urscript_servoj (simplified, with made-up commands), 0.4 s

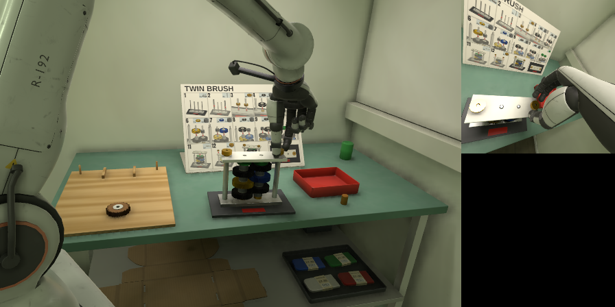R joints 0 16 99 16 38 -52, 700 67 170, 0 -1 -100, 92 40 0, 36, tips 21 38 176, 34 95 178, 9 95 177, -14 57 94, -30 56 84. Torso joints 470. Base. Camera 8 -399 459, 69 63 -36, 69 -72 5
servoj([0.0081, 0.2796, 1.7282, 0.2838, 0.6666, -0.9024])
rq_move(188)
set_thumb([0.021, 0.038, 0.176])
set_index([0.034, 0.095, 0.178])
set_middle([0.009, 0.095, 0.177])
set_ring([-0.014, 0.057, 0.094])
set_little([-0.030, 0.056, 0.084])
set_torso([0.470])
set_base([0.000, 0.000, 0.0000])

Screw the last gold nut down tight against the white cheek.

servoj([0.0430, 0.3106, 1.6897, 0.3935, 0.7657, -1.1809])
set_thumb([0.022, 0.038, 0.177])
set_middle([0.008, 0.094, 0.177])
set_ring([-0.014, 0.057, 0.093])
